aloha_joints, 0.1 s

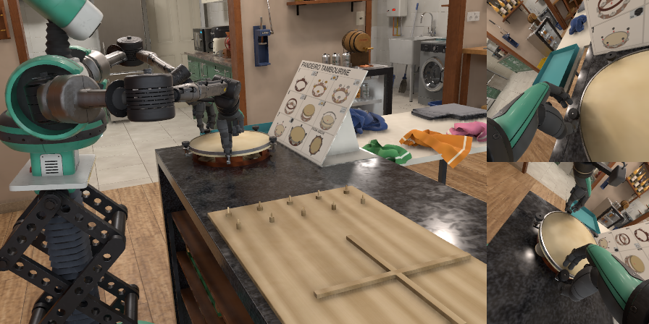R joints 100 46 -99 105 108 -48 -28, 462 -39 70, 2 2 -100, 18 98 3, 35, tips 15 22 124, 24 72 125, 7 72 126, -10 41 64, -22 39 59. L joints 115 57 -115 129 60 -97 121, 436 241 70, 3 2 -100, -63 -78 -3, 35, tips 15 -22 124, 24 -72 126, 6 -72 125, -10 -41 63, -22 -40 58. Torso joints 280. Base. Camera 258 -1365 444, 18 94 -30, 98 -20 -6
[2.015, 1.002, -2.005, 2.246, 1.051, -1.697, 2.120, 0.37, 0.015, -0.022, 0.124, 0.024, -0.072, 0.126, 0.006, -0.072, 0.125, -0.010, -0.041, 0.063, -0.022, -0.040, 0.058, 1.743, 0.809, -1.722, 1.838, 1.885, -0.844, -0.488, 0.36, 0.015, 0.022, 0.124, 0.024, 0.072, 0.125, 0.007, 0.072, 0.126, -0.010, 0.041, 0.064, -0.022, 0.039, 0.059, 0.280, 0.000, 0.000, 0.000]

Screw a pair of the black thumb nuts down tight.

[1.981, 0.857, -1.976, 2.092, 1.247, -1.859, 2.435, 0.37, 0.015, -0.022, 0.124, 0.024, -0.072, 0.126, 0.006, -0.072, 0.125, -0.010, -0.041, 0.065, -0.021, -0.039, 0.059, 1.625, 0.708, -1.581, 1.632, 2.099, -1.117, -1.016, 0.36, 0.015, 0.022, 0.124, 0.024, 0.071, 0.126, 0.007, 0.072, 0.126, -0.010, 0.041, 0.065, -0.021, 0.039, 0.059, 0.280, 0.000, 0.000, 0.000]
